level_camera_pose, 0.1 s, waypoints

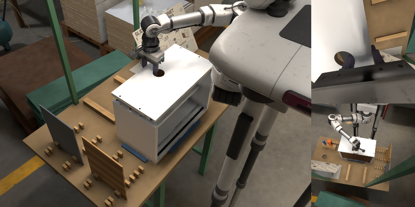R -20 840 988, -3 100 2, -78 -3 63, 45. Base. Camera 1114, 0 72 69, 100 -1 0
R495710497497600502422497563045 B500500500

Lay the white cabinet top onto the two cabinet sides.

R496710496499600501422498563035
